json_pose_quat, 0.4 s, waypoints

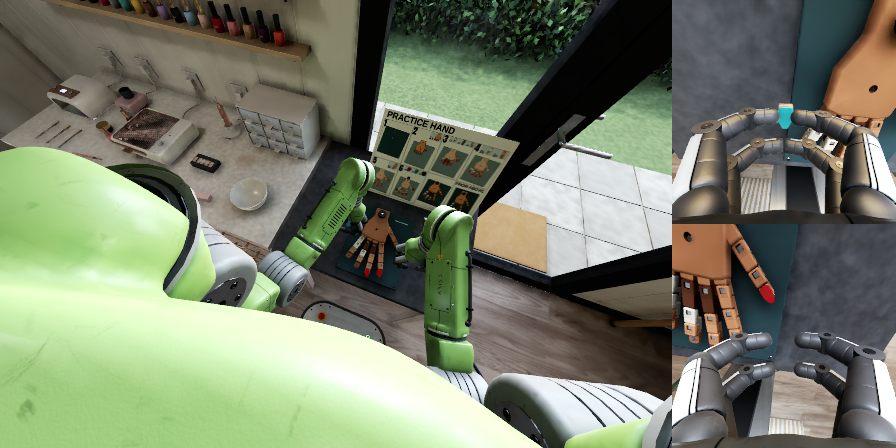R 362 -114 88, 0 0 -100, 21 -98 0, 22, tips 19 -19 131, 18 19 130, -18 18 130, -18 -18 131. L 413 115 56, -12 0 -99, 6 -100 -1, 10, tips 18 14 130, 18 -12 130, -18 -6 131, -18 5 131. Base. Camera 90 24 759, 41 17 -90, 38 -93 0
{"right": {"position": [0.362, -0.114, 0.088], "rotation": [0.001, -0.994, -0.105, 0.001], "gripper": 0.022, "thumb": [0.019, -0.019, 0.131], "index": [0.018, 0.019, 0.130], "middle": [-0.018, 0.018, 0.130], "ring": [-0.018, -0.018, 0.131]}, "left": {"position": [0.413, 0.115, 0.056], "rotation": [0.004, -0.998, -0.030, 0.061], "gripper": 0.010, "thumb": [0.018, 0.014, 0.130], "index": [0.018, -0.012, 0.130], "middle": [-0.018, -0.006, 0.131], "ring": [-0.018, 0.005, 0.131]}, "base": [0.000, 0.000, 0.000]}

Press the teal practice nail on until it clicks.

{"right": {"rotation": [0.001, -0.994, -0.105, 0.000], "thumb": [0.019, -0.019, 0.130], "index": [0.018, 0.018, 0.130]}, "left": {"position": [0.315, 0.059, 0.055], "rotation": [0.007, -0.997, 0.034, 0.069], "gripper": 0.000, "thumb": [0.018, 0.007, 0.126], "index": [0.018, 0.000, 0.123], "middle": [-0.018, 0.006, 0.123], "ring": [-0.018, -0.008, 0.122]}}
